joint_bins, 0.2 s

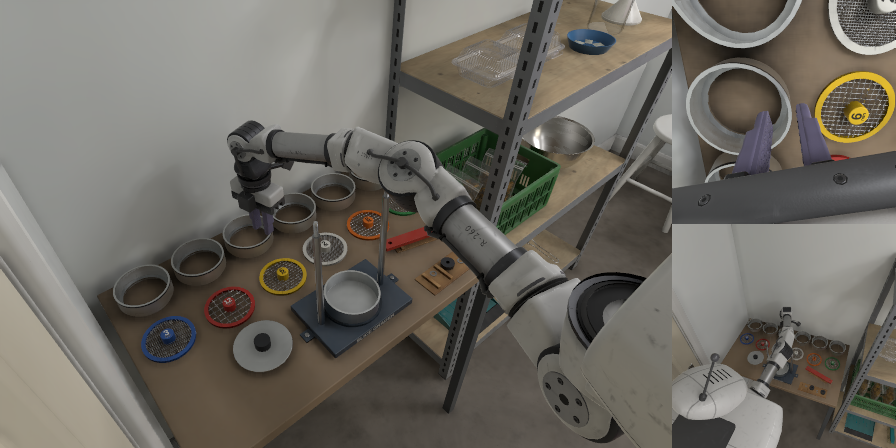R joints 13 101 -125 42 -56 77 -87, 933 49 78, -1 0 -100, -95 -32 1, 24. Torso joints 677. Base. Camera 208 394 809, 58 -44 -68, -62 -79 -2

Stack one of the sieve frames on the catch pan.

129 125 132 128 123 128 129 56 128 128 128 128
